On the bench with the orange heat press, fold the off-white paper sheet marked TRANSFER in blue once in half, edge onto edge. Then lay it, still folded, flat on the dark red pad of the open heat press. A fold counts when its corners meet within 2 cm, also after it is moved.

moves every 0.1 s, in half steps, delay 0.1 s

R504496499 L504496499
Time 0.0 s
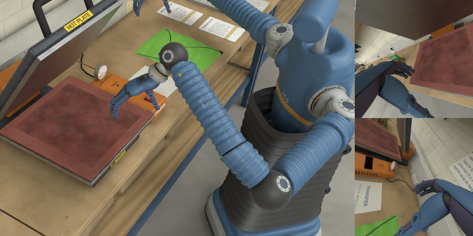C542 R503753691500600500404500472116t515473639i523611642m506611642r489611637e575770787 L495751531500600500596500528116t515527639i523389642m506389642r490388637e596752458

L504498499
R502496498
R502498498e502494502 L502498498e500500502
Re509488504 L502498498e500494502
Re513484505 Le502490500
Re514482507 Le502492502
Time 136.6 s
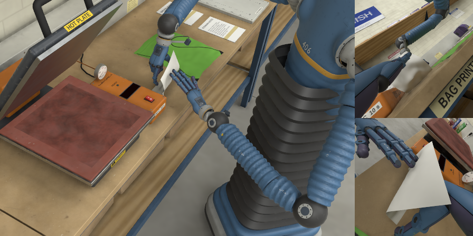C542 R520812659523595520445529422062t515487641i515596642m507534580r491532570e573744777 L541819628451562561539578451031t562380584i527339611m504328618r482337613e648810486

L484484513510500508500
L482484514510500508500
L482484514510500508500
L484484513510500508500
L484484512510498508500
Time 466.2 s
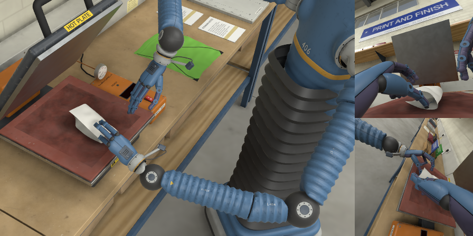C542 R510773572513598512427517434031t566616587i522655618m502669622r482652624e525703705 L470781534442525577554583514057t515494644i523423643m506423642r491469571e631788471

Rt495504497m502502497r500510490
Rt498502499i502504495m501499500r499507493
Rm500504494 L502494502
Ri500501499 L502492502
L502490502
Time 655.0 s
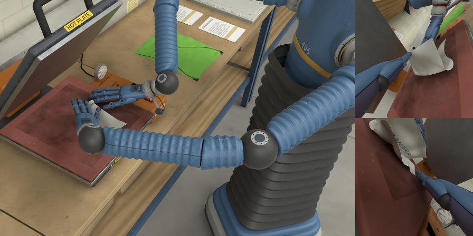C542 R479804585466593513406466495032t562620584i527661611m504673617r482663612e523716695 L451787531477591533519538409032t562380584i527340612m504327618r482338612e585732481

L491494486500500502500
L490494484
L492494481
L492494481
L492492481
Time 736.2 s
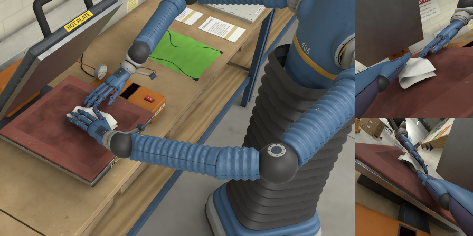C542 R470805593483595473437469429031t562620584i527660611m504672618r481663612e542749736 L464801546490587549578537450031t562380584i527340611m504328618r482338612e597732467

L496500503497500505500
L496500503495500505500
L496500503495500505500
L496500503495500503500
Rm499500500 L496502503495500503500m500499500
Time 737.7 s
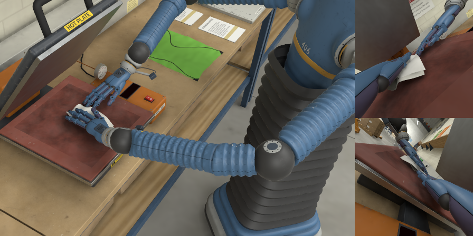C542 R470805593483595473437469429031t562620584i527660611m504672617r481663612e542750736 L459804547480590538574540445032t562380584i527339611m505328618r480337613e595731469

Rm501500501
Lr503500499
R502496498
R499496494m502498502
R496494493m502497503
R498494492m502497502 Lr503499500
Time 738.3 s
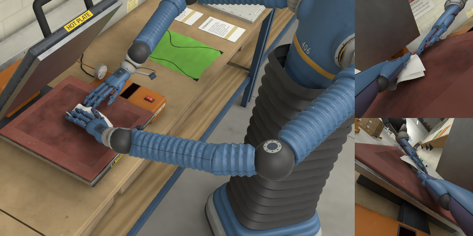C542 R469805592483595473437468429031t562620584i527660611m504672618r481663612e542749736 L460804547480590538574540445032t562380584i527339611m505328617r481338612e595731469

R498496492m501500499
R499496494m501501498 Lm498501501
R497496495
R497494495m501501498 Lm497501501r504501501
R496494493
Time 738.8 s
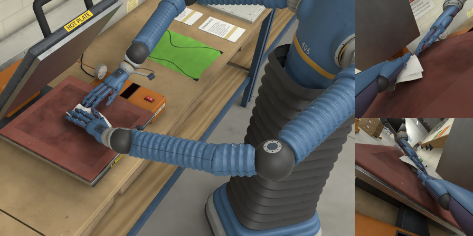C542 R468804591483595473437468429030t562620584i527660611m505671618r481663612e541749735 L459804547480590539574540446032t562380584i527339611m505328617r481336611e595731469

R497494495i500501500m500502499 Lr504502502
R499496496
hold
Lr504502502
Lm498502501
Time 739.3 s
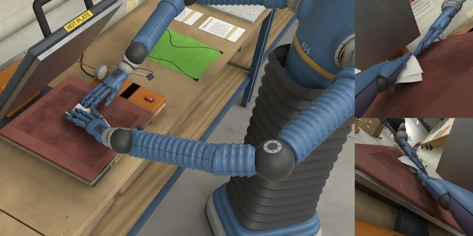C542 R467804590483595473437468429032t562620584i527661611m505673617r481663612e540749733 L459804547479590539574540446032t562380584i527339611m504328617r482337611e595731469

R502496500 Lr503502503
R504496501m500500499 Li501500500
R505496503i500499501
R507496505m500499499 Lr502503503
R508496507 Lm498501502
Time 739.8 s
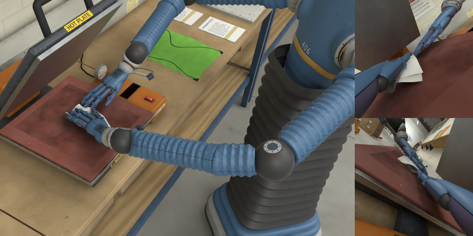C542 R468804590483595473437469429031t562620584i527661611m504673617r481663612e541749734 L459804547479590539574540446031t562380584i527339611m504329617r483337612e595731469

R508496507i500500499
R508494507m500500501 Li499500500m499500501r501501502
R508494507m500499502 Lr500501501
R508492507m500500502 Lr500501501
R509492506m500501500 Lm500499500
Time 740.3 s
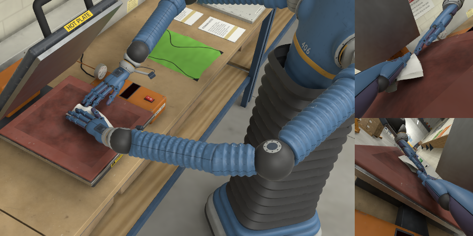C542 R469803592483595473437469429030t562620584i527660611m504671618r481663612e542748736 L460804547480590538574540445031t562380584i527339611m503328618r483339614e595731469

R509492506m500501500 Lr500499500
R510492510 Lm501500500r500499499
R513490512 Lr499499499
R513488516m500500499
R515486515m500499500 Lm501501500r499501500
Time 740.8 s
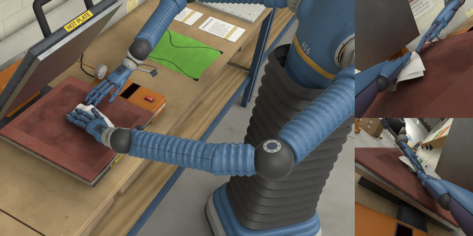C542 R471802595483595473437469429031t562620584i527661611m504673618r481663612e543748740 L460804547480590538574540445030t562380584i527339611m504331622r483340616e595731469

R515486515 Lr500501500
R519484514 Lm501495492r499496495
R528476515502496502500 Lm500493489r499494492
R540468514503490504500 Lm500492488r499494491
R546464513503488505500 Lm500498497r500496494
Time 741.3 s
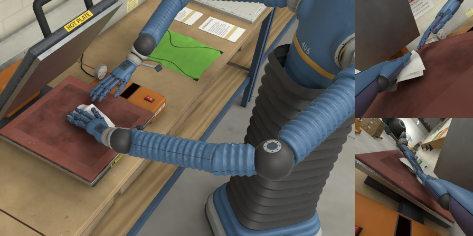C542 R477798599483595474439469427031t562620584i527661611m504672618r481663612e545744745 L460805547480590538574540445032t562380584i527339611m505328618r482341617e595731469

R545466511505488505500
R532478506 Lm500502504r500501501
Lr499497496
hold
Lr499495493
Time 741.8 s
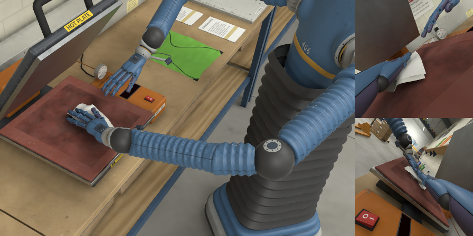C542 R484793601482595475444469423031t562620584i527661611m504672618r481663612e547741749 L460804547480590538574540445032t562380584i527339611m505327617r482342618e595731469

hold
Lr500496495
hold
L504494499r500501501
L502492498r500497496
L502490498
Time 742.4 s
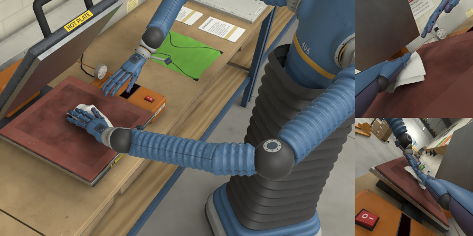C542 R484793601482595475444469423031t562620584i527661611m504672618r481663612e547741749 L460804547480590538574539445032t562380584i527339611m505327617r482342618e595731469

L502490500502500498500r499495493
L504490499
L504490499
L504490499
L502488500r500496495
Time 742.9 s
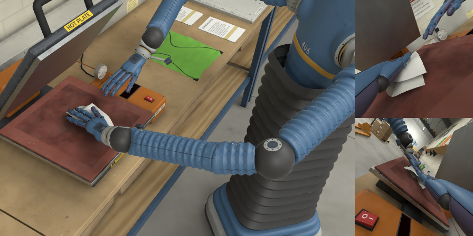C542 R484793601482595475444469423031t562620584i527661611m504672618r481663612e547741749 L460803547481590539574539445032t562380584i527339611m505327618r482341617e595730469

L502488498
L502490498502500500500
L504490499
L504490499r500501501
L502488500r500497495
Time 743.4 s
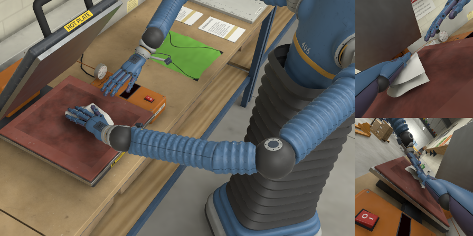C542 R484793601482595475444469423031t562620584i527661611m504672618r481663612e547741749 L460801547481590539574539446032t562380584i527339611m505327618r482341617e595729469

L502490500502500498500
L504490499
L504490499
L502488500r499496495
L502488500502500500500
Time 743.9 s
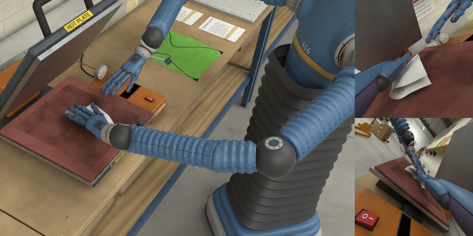C542 R484793601482595475444469423031t562620584i527661611m504672618r481663612e547741749 L460799547482590540575539446032t562380584i527339611m505327618r482341617e595728469

L504488499
L504488497
L502486498502500500500
L502486498r500501501
L504484497500500498500r500497496
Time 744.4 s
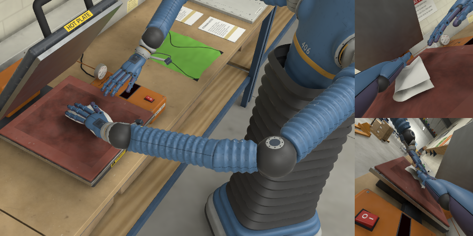C542 R484793601482595475444469423031t562620584i527661611m504672618r481663612e547741749 L460797547483589541575539447032t562380584i527339611m505327618r482341617e595727468

L505482497r500496495
L505478497500500498500
L505480495500500498500
L505478495
L505478495498500498500
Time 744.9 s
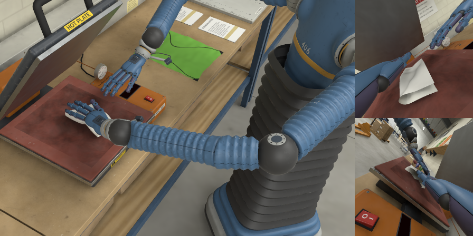C542 R484793601482595475444469423031t562620584i527661611m504672618r481663612e547741749 L460792546484590541576537446032t562380584i527339611m505327618r482341617e595722467

L505478495
L503480495500500498500r500501501
L503486495500500498500r499497495
hold
hold
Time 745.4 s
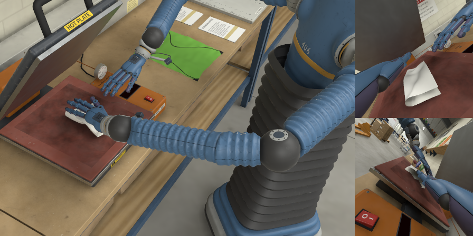C542 R484793601482595475444469423031t562620584i527661611m504672618r481663612e547741749 L461789545486591540576536446032t562380584i527339611m505327618r482342618e595719467

hold
Lr500496495
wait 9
R505488503500502500500 L504498501485500497500
R506480509 L506498501468500494500
R507476513500504500500 L505492503461498492500
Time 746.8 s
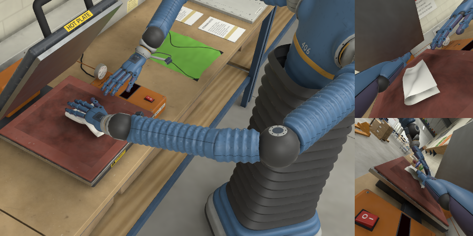C542 R484791602482595475443469423031t562620584i527661611m504672618r481663612e547741750 L461790545488595530577528442032t562380584i527339611m505328618r482341617e592709469

R509478514500506500500 L507496503461498492500
R509478512 L504500501468498494500
R506478511500504500500 L504506497477500497500
R506478509500506500500 L503508493487500497500
R508478509 L501510494
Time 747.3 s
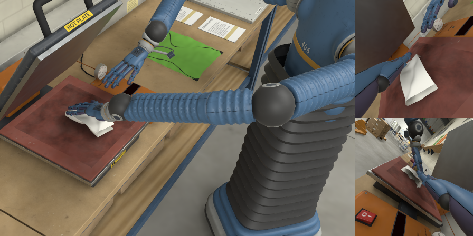C542 R485786605481595476440469426031t562620584i527661611m504672618r481663612e548739752 L462792543492600506579510439032t562380584i527339611m505328618r482341617e585689480

R508478509500504502500 L499506494
R508478509500504500500 L499504494
R506486507 L498500492
L498500492
L496502493
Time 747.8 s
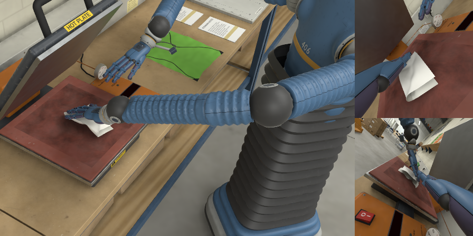C542 R486783608480595476438469428031t562620584i527661611m504672618r481663612e550738754 L461793542493600505579509439032t562380584i527339611m505328618r482341617e585691480

L496502493
L498502492
L498500490
L498500492500500502500
R504496499 L499500494498500502500
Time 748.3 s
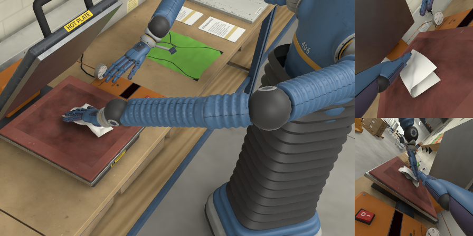C542 R486783607480595476438469428031t562620584i527661611m504672618r481663612e550738754 L459795540492600506579509439032t562380584i527339611m505328618r482341617e585694480

L499502494
L499502494496500503500
L499502494496500503500
L499500496496500503500
L501502496496500503500
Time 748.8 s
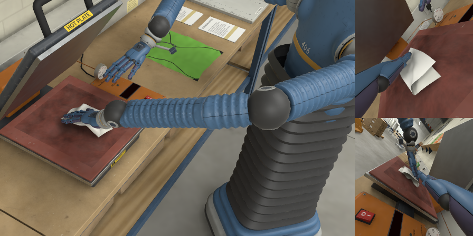C542 R486783608480595476438469428031t562620584i527661611m504672618r481663612e550738754 L458796538491600503578509439032t562380584i527339611m505328618r482341617e584693481

L501502494496500503500
hold
hold
hold
Lm499501500
hold
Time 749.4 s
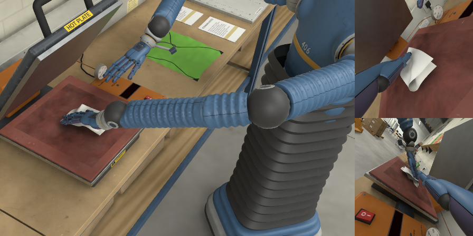C542 R486783608480595476438469428031t562620584i527661611m504672618r481663612e550738754 L458797538489599501578509439032t562380584i527339611m505327617r482341617e584693481

L502498500
L502500500
L504502499
Lm500500501
hold
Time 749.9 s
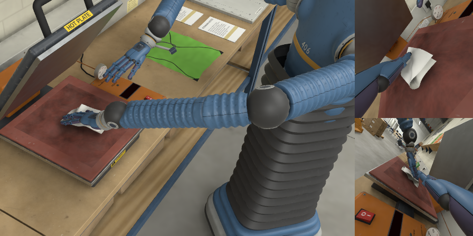C542 R486783608480595476438469428031t562620584i527661611m504672618r481663612e550738754 L458798538489599502578510439032t562380584i527339611m504327616r482341617e584693481

Lr500496495
L502498500i501500500m500501502r500501500
Lr500497496
Li501501501m500502502r500501501
Lr500494492
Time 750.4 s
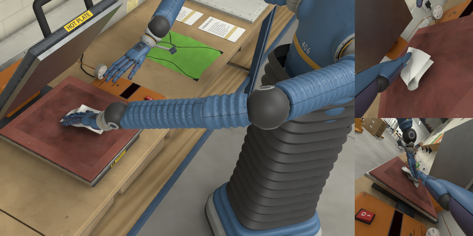C542 R486783608480595476438469428031t562620584i527661611m504672618r481663612e550738754 L458798538489599502578510439033t562380584i527339610m504327617r482342619e584694481

Lr500494491
Lr499493490
Lm500502502r499496494
Lr500501501
Lr500501501
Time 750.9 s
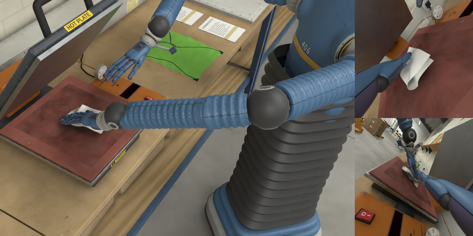C542 R486783608480595476438469428031t562620584i527661611m504672618r481663612e550738754 L458798538489599502578510439032t562380584i527339611m504327617r482340617e584694481

Lr500501501
Lr499495493
L504500497498500500500r499494492
L504502497m499502502r500494491
L502502500498500500500r500496494
L502502500498500500500m499503503
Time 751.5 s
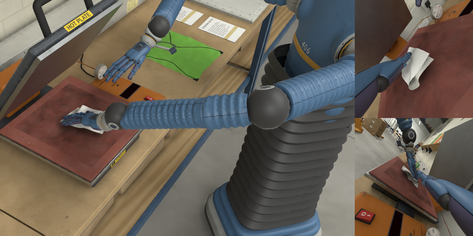C542 R486783608480595476438469428031t562620584i527661611m504672618r481663612e550738754 L458798538488599501578510438032t562380584i527339611m504327616r482340616e584693481

Lr500501501
Lr499497496
Lm500503504
Li500499500r499495493
L504498499r500495493
L504496499m500504504r500496494
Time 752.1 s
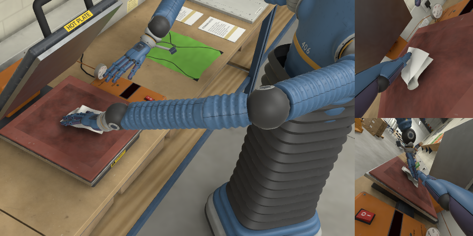C542 R486783608480595476438469428031t562620584i527661611m504672618r481663612e550738754 L458799538487599501578511438033t562380584i527338610m504327617r482340616e584693481

L504494499i500500499m500504505
L504494499i500501500r500501501
L504494499500500498500i500500499r500497496
L502494500502500498500i500500501
L502494500
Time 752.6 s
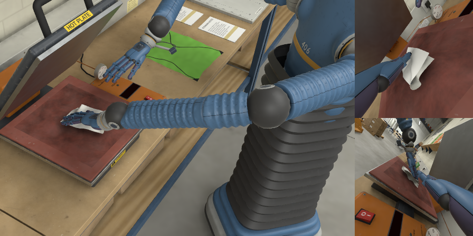C542 R486783608480595476438469428031t562620584i527661611m504672618r481663612e550738754 L458798538488599502578510438032t562380584i527338610m504329619r482342618e584693481

L504492499i500501501m500502502
L504492499500500498500m500501501
L504492501502500498500
L504492501502500498500i500501501m500500499r499496495
L504492499502500498500i500501501m500499498
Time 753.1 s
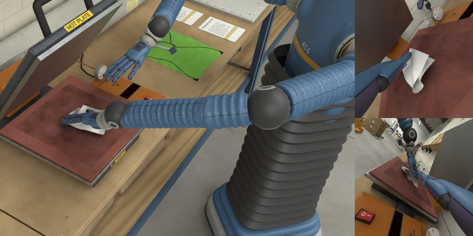C542 R486783608480595476438469428031t562620584i527661611m504672618r481663612e550738754 L458797538489599502578510439029t562380584i527343616m504330620r483341617e584693481

L504490501502500498500i500496495m500498497
L504492501504500497500
L504492501
L504492501502500500500
L504490501502500500500
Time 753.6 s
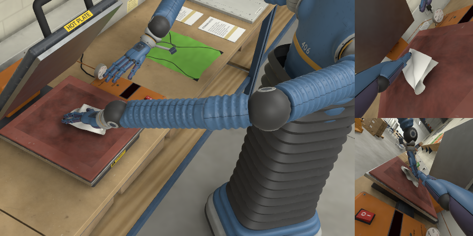C542 R486783608480595476438469428031t562620584i527661611m504672618r481663612e550738754 L459795539491600504578510439030t562380584i526342615m504328618r482341617e584694480

L504492501i500501500
L504492501502500498500
L505492503i501496495
L505492503
L505490503e498514500
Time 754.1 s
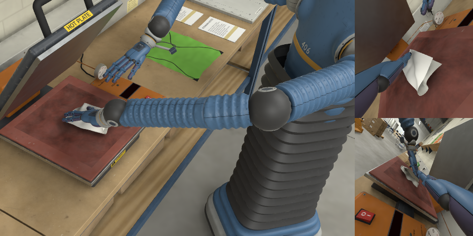C542 R486783608480595476438469428031t562620584i527661611m504672618r481663612e550738754 L459794540493600505579509439029t562380584i527343616m504328618r482341617e585693480

L504490501e498514500
L506492501i500501501
L507492503i500501501
L505490503
L505490503i501494493
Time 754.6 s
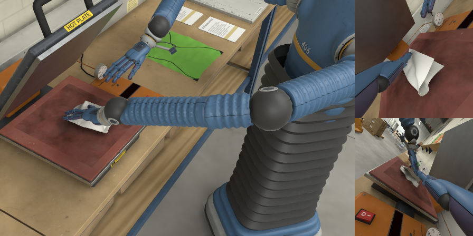C542 R486783608480595476438469428031t562620584i527661611m504672618r481663612e550738754 L460793540493600505579509439028t562380584i526345619m504328618r482341617e585693479

L505490503
L504490501
L504488501502500500500i500501500
L504488499i500501500
L504488499502500500500i500501500
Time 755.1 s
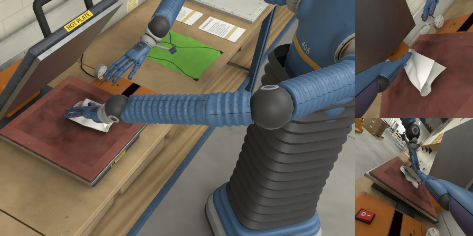C542 R486783608480595476438469428031t562620584i527661611m504672618r481663612e550738754 L460791541493600506579509439029t562380584i527345618m504328618r482341617e585692479

L504488501502500500500i500495493
L504486501502500498500
L504486499502500498500
L504486499502500500500
L504490499502500500500
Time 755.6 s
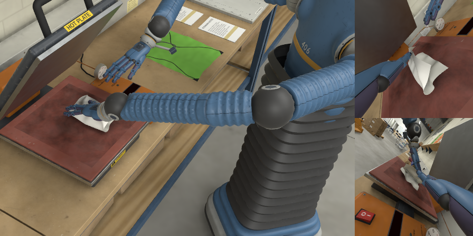C542 R486783608480595476438469428031t562620584i527661611m504672618r481663612e550738754 L460788541494600508579509439029t562380584i526343616m504328618r482341617e586691479

hold
hold
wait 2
L502500502499500506500
L500504502499500513500
L500506502497500515500
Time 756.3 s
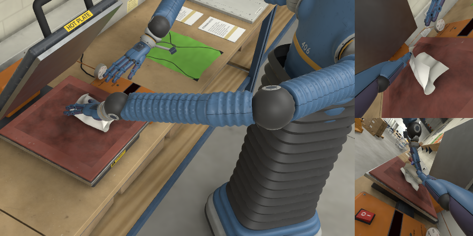C542 R486783608480595476438469428031t562620584i527661611m504672618r481663612e550738754 L460789542492599508578511439030t562380584i526343616m504328617r482341617e586691478

L502506502497500515500
L500506502497500513500
L500506502499500513500
L501506504499502515500
L500508502497502515500
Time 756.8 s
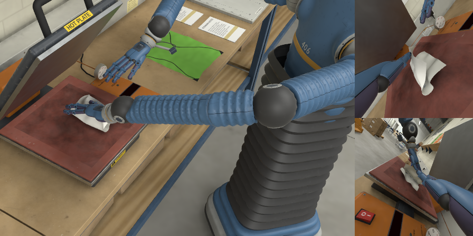C542 R486783608480595476438469428031t562620584i527661611m504672618r481663612e550738754 L459791543479598506576520439030t562380584i526343616m504328617r482341617e587689478

L500506502497500515500
L503506504497500513500
L505506505498502511500
L503506505498502511500
L505506503499502513500
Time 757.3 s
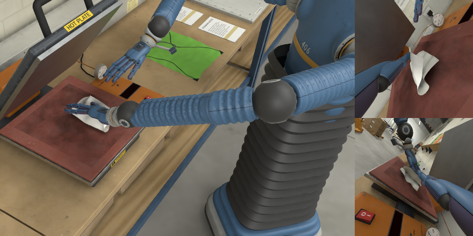C542 R486783608480595476438469428031t562620584i527661611m504672618r481663612e550738754 L458794543468595504573527437030t562380584i526343616m504328617r482341617e586686480

L503504505499502513500
L505506503496502511500
L505506505496502511500e491510508
L505506505498502511500
L505508503500500508500
